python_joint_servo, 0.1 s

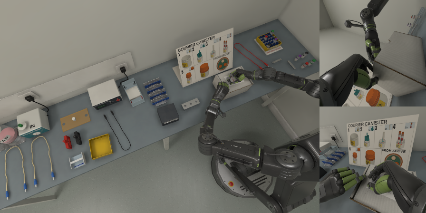R joints 50 21 -60 89 41 -47 72, 565 57 130, -3 69 -73, 100 2 -1, 11, tips 15 34 124, 24 60 125, 6 61 127, -10 40 66, -21 39 59. L joints 61 46 -102 84 -114 -39 152, 575 112 107, 79 -42 -44, -4 68 -73, 8, tips 16 -31 124, 15 -64 125, 6 -43 74, -10 -40 66, -21 -39 59. Torso joints 452. Base. Camera 174 678 1183, 36 -11 -93, -38 -92 -4
right.servo_j([0.877, 0.367, -1.039, 1.545, 0.723, -0.819, 1.248])
right.gripper.move(0.011)
right.move_thumb(0.015, 0.034, 0.124)
right.move_index(0.024, 0.060, 0.125)
right.move_middle(0.006, 0.061, 0.127)
right.move_ring(-0.010, 0.040, 0.066)
right.move_little(-0.021, 0.039, 0.059)
left.servo_j([1.062, 0.803, -1.772, 1.467, -1.990, -0.676, 2.647])
left.gripper.move(0.008)
left.move_thumb(0.016, -0.031, 0.124)
left.move_index(0.015, -0.064, 0.125)
left.move_middle(0.006, -0.043, 0.074)
left.move_ring(-0.010, -0.040, 0.066)
left.move_little(-0.021, -0.039, 0.059)
torso.move(0.452)
base.move(0.000, 0.000, 0.000)

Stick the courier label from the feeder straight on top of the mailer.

right.servo_j([0.869, 0.405, -1.030, 1.565, 0.751, -0.810, 1.228])
right.gripper.move(0.010)
right.move_index(0.024, 0.059, 0.125)
right.move_middle(0.006, 0.060, 0.126)
right.move_little(-0.021, 0.039, 0.060)
left.servo_j([1.061, 0.803, -1.771, 1.468, -1.989, -0.677, 2.645])
left.gripper.move(0.005)
left.move_thumb(0.017, -0.033, 0.124)
left.move_little(-0.022, -0.039, 0.059)
